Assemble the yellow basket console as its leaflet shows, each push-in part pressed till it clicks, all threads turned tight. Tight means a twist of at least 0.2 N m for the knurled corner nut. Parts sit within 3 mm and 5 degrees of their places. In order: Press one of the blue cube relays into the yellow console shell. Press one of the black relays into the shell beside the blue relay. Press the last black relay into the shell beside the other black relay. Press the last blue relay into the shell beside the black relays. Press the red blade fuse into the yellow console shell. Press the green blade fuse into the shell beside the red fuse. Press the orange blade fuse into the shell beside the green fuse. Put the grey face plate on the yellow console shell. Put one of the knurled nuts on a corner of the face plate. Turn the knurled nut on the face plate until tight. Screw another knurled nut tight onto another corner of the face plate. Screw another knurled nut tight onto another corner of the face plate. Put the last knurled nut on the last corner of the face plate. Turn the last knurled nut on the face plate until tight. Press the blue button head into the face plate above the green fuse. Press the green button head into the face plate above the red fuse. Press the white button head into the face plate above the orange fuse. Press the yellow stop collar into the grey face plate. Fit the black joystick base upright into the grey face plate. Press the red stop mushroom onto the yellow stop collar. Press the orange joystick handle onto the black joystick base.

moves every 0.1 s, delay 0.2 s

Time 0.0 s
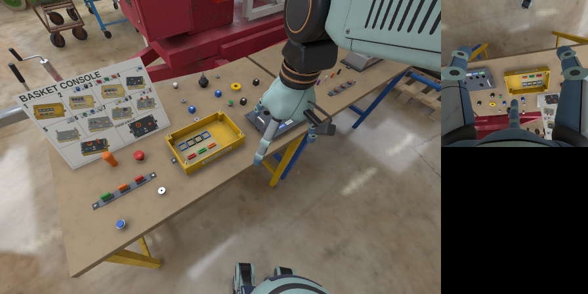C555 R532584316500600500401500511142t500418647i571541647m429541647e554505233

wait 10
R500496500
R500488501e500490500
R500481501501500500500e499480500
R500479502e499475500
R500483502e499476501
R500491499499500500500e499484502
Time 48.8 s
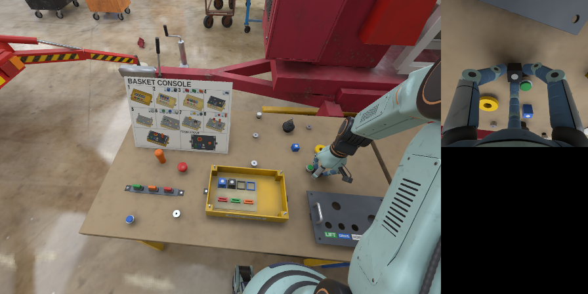C555 R600667335500600500406500535030t500477646i520512647m480511647e578533292

Rt500501499i498499499m501500499
Rt500513494i484490491m515492492
Rt500524488i471483481m526485482
Rm526485483
hold
hold
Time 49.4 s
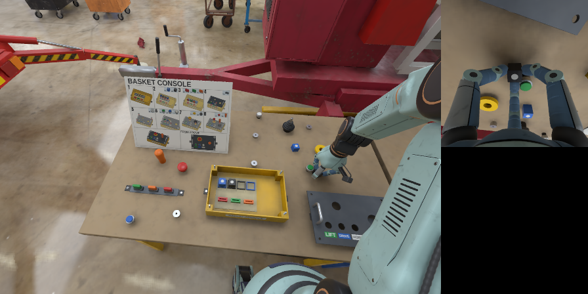C555 R600667335500600500406500535024t500479646i518511646m484509645e578533292

R498482500500502500500i474483482
R493464499500506500500
R477459496500518500500
R462463493499530500500t500524487i471481479m527485481
R451469492499535500500t500527485i468479476m530483478
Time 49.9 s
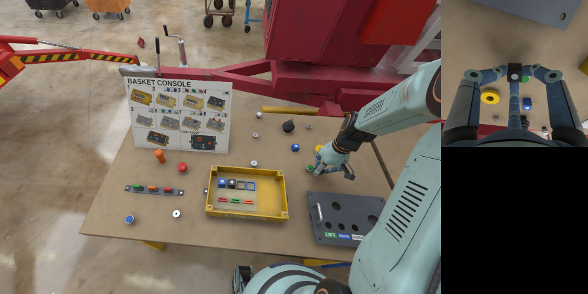C555 R598659335500600500408500539023t500480646i517511646m485509645e575528287

R445478492499536501500t500529482i465477471m533482474
R441484491499537501500
R441489490499537501500
R439494490499538502500
R439498490499537502500
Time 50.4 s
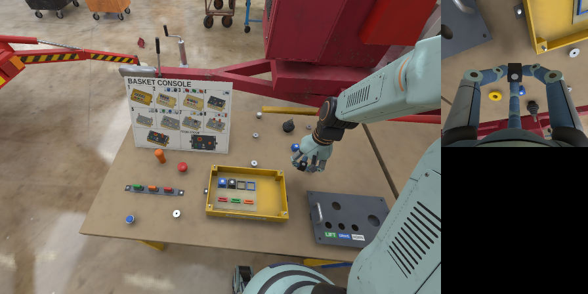C555 R572644331501600499449501586022t500480645i517511646m485508645e560516275

R439502490499537502500
R440508490499537502500
R443516491500536502500
R447523491500535502500
R462528493500528502500i466476471
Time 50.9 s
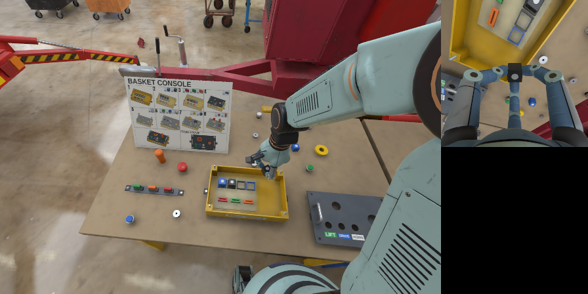C555 R538644326498600499518502598022t500480645i517511646m485509645e548514272

R478529496500519502500
R491519498500510502500
hold
R500500500t500526485i468477474m529483478
Rt500521490i474480482m523487485
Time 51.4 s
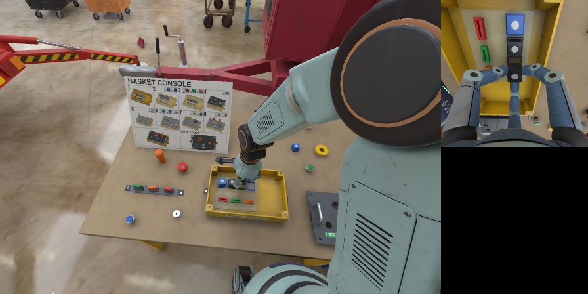C555 R521656323496600500558502582022t500480645i517511646m485509645e539520280

Ri475480482
hold
R500503500
R501507499
R501510500m522488486
